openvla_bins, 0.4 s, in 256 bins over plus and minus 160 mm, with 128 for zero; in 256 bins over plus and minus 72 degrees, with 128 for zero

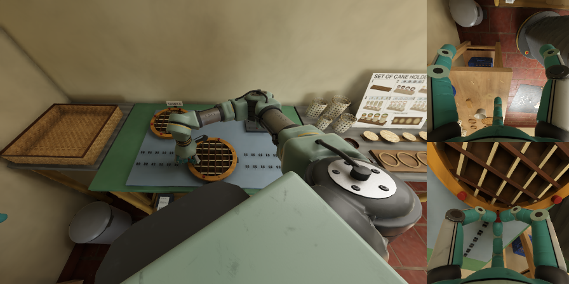R -114 87 669, 0 60 80, -2 80 -60, 7, tips 0 -12 132, 10 6 132, -10 6 131. L -515 189 266, 0 61 80, 86 -40 31, 142, tips 0 82 147, 71 -41 147, -71 -41 147. Base. Head -30 53. Camera 644, 0 -60 -80

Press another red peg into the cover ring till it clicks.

128 133 134 128 128 128 0 128 128 128 128 128 128 128 128 128 128 128 128 128 128 128 255 128 128 128 128 128 128 128 128 128 128 128 128 128 128
